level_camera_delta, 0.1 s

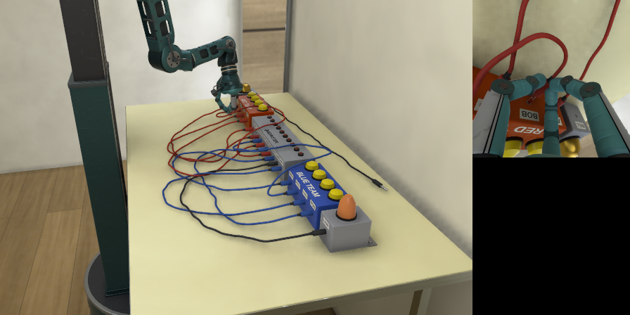R -37 588 1590, -8 96 27, -38 -27 88, 4, tips 0 -17 153, 5 3 149, -7 4 150. Base. Camera 1417, 0 45 89, 100 1 0

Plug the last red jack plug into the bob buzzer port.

R500500500500500499504t500524487i481489485m520489485 B500500500
